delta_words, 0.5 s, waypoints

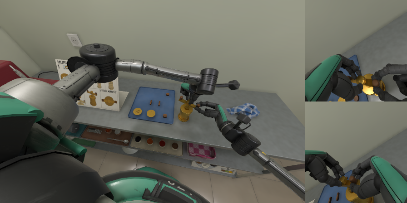R 221 412 316, -75 30 58, 61 -1 79, 10, tips 15 32 124, 24 56 125, 6 58 126, -10 43 56, -22 42 51. L 180 392 348, 0 100 0, -5 0 -100, 17, tips 14 -27 123, 24 -61 125, 6 -58 124, -9 -41 62, -22 -40 57. Base. Head 23 46. Camera 561, -2 76 65, 100 2 0

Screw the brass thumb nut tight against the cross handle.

R right 1 tipaway 0 close 10t503522492i498490496m499488495r500501500l500500500 L down 4 tipaway 0 open 9t501502500i500493500m500491501r500500502l500500500 B500500500
